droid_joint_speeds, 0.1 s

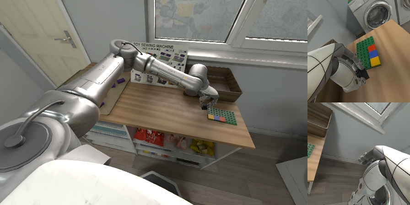R joints 36 125 -38 118 -84 48 -140, 463 -471 247, 0 0 -100, 97 -26 0, 104, tips 9 -10 133, 25 112 135, 7 113 135, -11 113 131. L joints 86 35 -90 103 68 -39 31, 619 -90 58, 0 0 -100, -42 91 0, 22, tips 16 -32 133, 26 -68 135, 7 -73 136, -11 -46 60. Torso joints 637. Base. Head 24 48. Camera 127 30 534, 61 27 -74, 41 -91 0

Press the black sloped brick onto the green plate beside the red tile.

[0.00, 0.00, 0.00, 0.00, 0.01, 0.00, 0.00, 0.00, 0.000, 0.000, 0.000, 0.000, 0.000, 0.000, 0.000, 0.000, 0.000, 0.000, 0.000, 0.000, 0.17, -0.57, 0.10, -0.60, 0.82, 0.02, -1.04, 0.93, 0.000, 0.000, 0.000, 0.000, 0.000, 0.000, 0.000, 0.000, 0.000, 0.000, 0.000, 0.000, -0.002, 0.000, 0.000, 0.00, 0.00, 0.00]
